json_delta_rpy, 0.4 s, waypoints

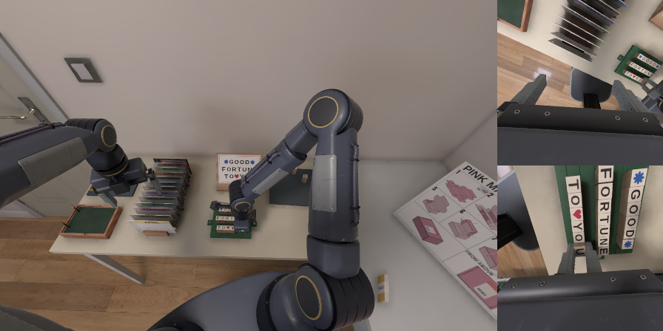R 352 -113 49, 0 0 -100, 93 -36 0, 16. L 444 166 276, 0 0 -100, 0 -100 0, 110. Base. Camera 46 -26 776, 61 -22 -76, -34 -94 0

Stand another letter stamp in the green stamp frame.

{"right": {"position": {"x": 0.2, "y": 1.2, "z": -8.3}, "rotation": {"roll": -0.1, "pitch": -0.1, "yaw": -0.1}, "grip": 0.00}, "left": {"position": {"x": 0.2, "y": 0.2, "z": -0.1}, "rotation": {"roll": 0.0, "pitch": -0.1, "yaw": 0.0}}, "base": {"forward": -0.4, "left": 0.1, "turn_left": 0.0}}
